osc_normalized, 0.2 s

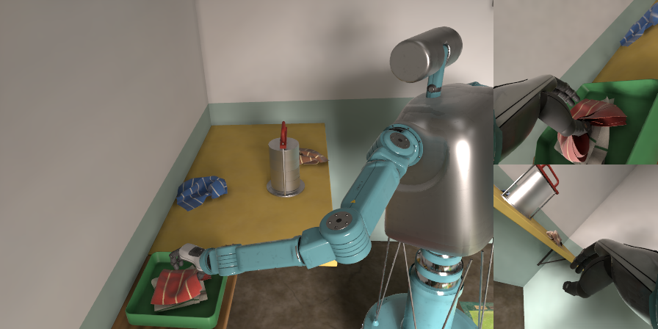R 308 -232 1, 66 10 -75, 74 11 67, 30, tips 15 24 124, 21 68 125, 4 69 125. L 414 707 63, 41 9 -91, -89 -19 -42, 47, tips 15 -16 124, 21 -78 125, 4 -78 125. Base. Camera -366 1131 865, 66 -57 -48, -69 -72 -8

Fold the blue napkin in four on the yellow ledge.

[0.000, 0.000, 0.000, 0.000, 0.000, 0.000, 0.38, 0.000, 0.000, 0.000, 0.000, 0.000, 0.000, 0.000, 0.000, 0.000, -0.028, 0.019, -0.003, -0.008, 0.019, 0.040, -0.09, 0.002, 0.023, 0.000, 0.000, -0.022, 0.000, 0.000, -0.019, 0.000, 0.000, 0.000, 0.000]
